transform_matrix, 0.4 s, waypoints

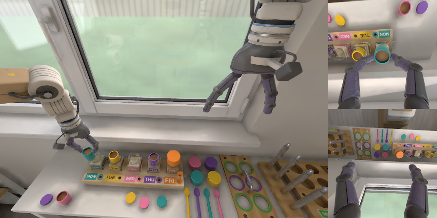R 375 -164 446, 0 0 -100, 0 100 0, 126, tips 0 -74 146, 0 74 147. L 415 331 182, 0 0 -100, 2 100 0, 36, tips 0 27 147, 0 -26 147. Base. Camera 107 5 645, 79 4 -61, 5 -100 0
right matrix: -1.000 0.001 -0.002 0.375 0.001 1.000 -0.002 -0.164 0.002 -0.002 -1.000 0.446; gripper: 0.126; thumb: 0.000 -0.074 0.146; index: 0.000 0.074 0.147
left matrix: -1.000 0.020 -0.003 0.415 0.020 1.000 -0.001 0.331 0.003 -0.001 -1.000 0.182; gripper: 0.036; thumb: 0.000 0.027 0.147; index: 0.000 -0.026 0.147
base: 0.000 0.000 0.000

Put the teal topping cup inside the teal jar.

right matrix: -1.000 0.000 -0.001 0.375 0.000 1.000 0.000 -0.164 0.001 0.000 -1.000 0.446
left matrix: -1.000 0.004 0.000 0.436 0.004 1.000 -0.005 0.331 0.000 -0.005 -1.000 0.172; gripper: 0.021; thumb: 0.000 0.022 0.146; index: 0.000 -0.020 0.145
